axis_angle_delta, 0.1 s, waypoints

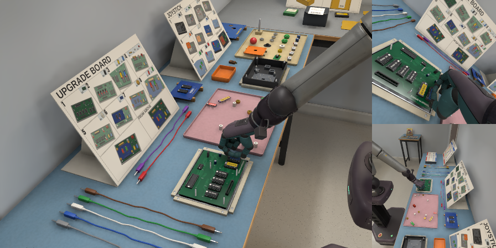R 469 86 23, 0 -1 -100, 100 -4 0, 0, tips 17 40 107, 19 52 108, 6 44 74, -10 40 66, -21 39 60. Base. Camera 276 859 693, 33 -75 -57, -92 -39 -3

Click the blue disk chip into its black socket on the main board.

position: 0.2 0.0 -0.6; rotation: 0.76 0.11 0.64 0.7; gripper: 0.1; thumb: 0.1 0.2 -0.2; index: 0.0 -0.2 -0.1; middle: 0.0 0.0 -0.3; ring: 0.0 0.0 -0.3; little: 0.0 0.0 -0.3
base: 0.0 0.0 0.0
